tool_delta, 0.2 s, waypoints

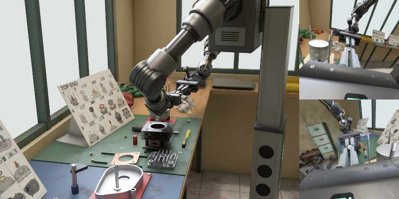R 145 438 1651, -43 0 -90, -90 0 43, 9. L 122 439 1609, 43 0 90, 90 0 -43, 8. Base. Camera 1435, 0 28 96, 100 1 0

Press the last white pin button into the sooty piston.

R500501501500500500501 L500500500500500500499 B500500500
